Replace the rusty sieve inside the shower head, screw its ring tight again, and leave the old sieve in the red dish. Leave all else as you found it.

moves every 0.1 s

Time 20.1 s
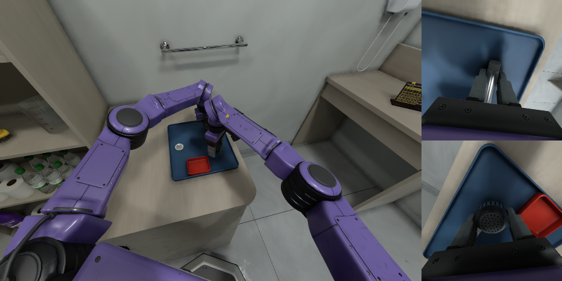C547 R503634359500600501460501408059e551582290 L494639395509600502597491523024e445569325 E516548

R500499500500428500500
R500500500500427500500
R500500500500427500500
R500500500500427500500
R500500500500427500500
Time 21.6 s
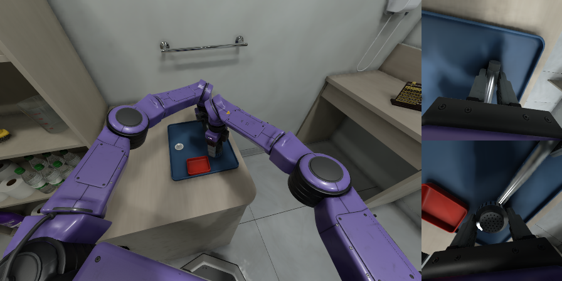C547 R503633359500600500551500586059e552575291 L494638395509600503597491523024e444569325 E516548

R499500500500427500500
R499500500500427500500
R499500500500427500500
R499500500500428500500
R499500500500435501500
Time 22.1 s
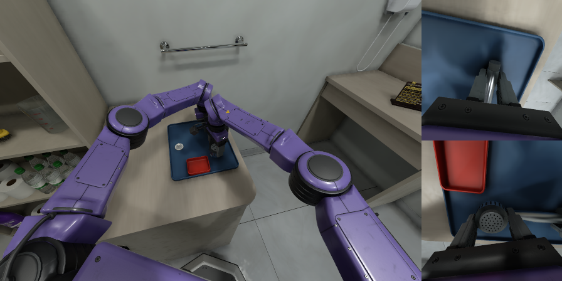C547 R503633359500600500444500583059e551573291 L494638395509600503597491523024e444569325 E516548

R500500500500447501500
R500500500500466500500
R500500500500482500500
hold
hold
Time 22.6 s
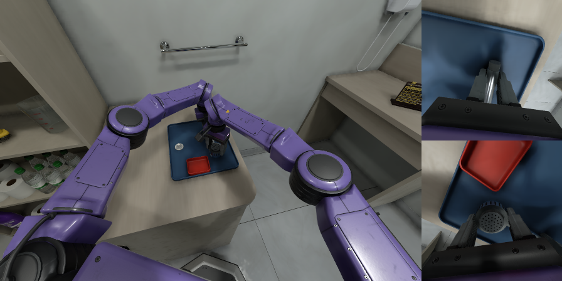C547 R503633359500600500417500555059e551572291 L494638395509600503597491523024e444569325 E516548

hold
hold
R500500500500500500510
R500500500500500500509
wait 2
R500500500500508500500
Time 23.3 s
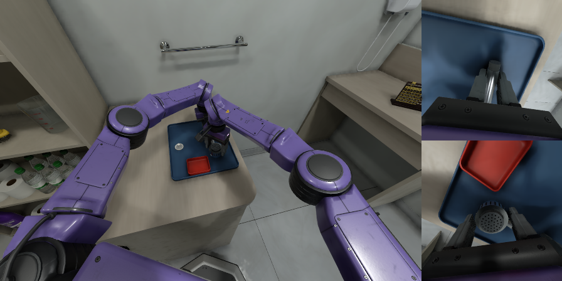C547 R503633359500600500416500555068e551572291 L494638395509600503597491523024e444569325 E516548

R500500500500521500500
R500500500500539500500
R500500499500555500500
R500499499500565500500
R500500500500570500500
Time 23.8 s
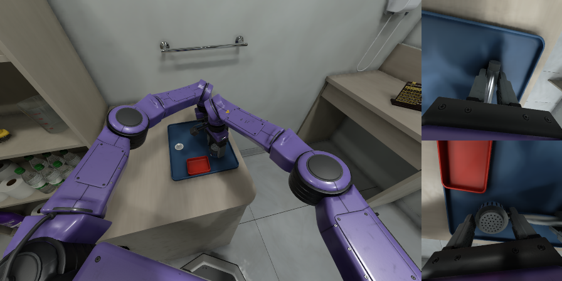C547 R503633359500600500457500590068e551573291 L494638395509600503597491523024e444569325 E516548

R500500500500572500500
R500500500500573500500e503507500
R500500500500574500500
R500500500500574500500
R500500500500573500500
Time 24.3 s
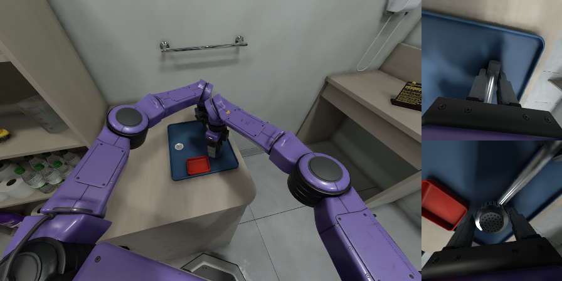C547 R503633359500600500556500583068e552575291 L494638395509600503597491523024e444569325 E516548

R500500500500573500500
R500500500500573500500
R500500500500573499500
R500500500500573499500
R500500500500573500500
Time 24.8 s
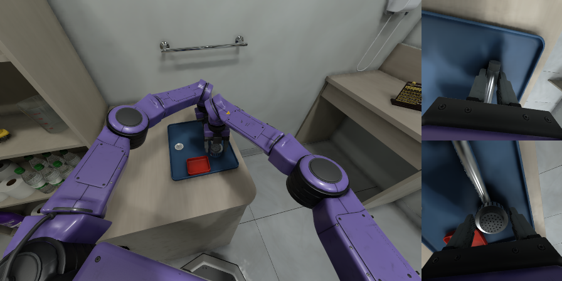C547 R503633359500600500600500494068e552576291 L494638395509600503597491523024e444569325 E516548

R500500500500573500500
R500500500500573500500
R500500500500573500500
R500500500500574500500
R500500499500574500500e499510500
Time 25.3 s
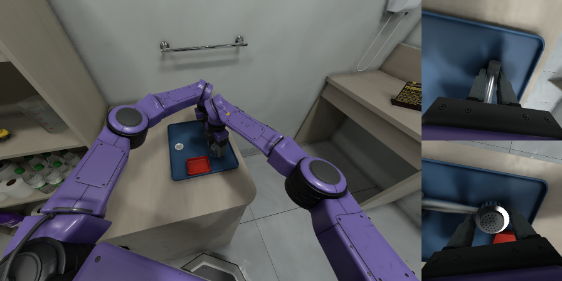C547 R503633359500600501546501411068e552578291 L494638395509600503597491523024e444569325 E516548

R500500499499573500500
R500500500499573500500
R500500500500573500500
R500500500500568500500
R500500500500559500500
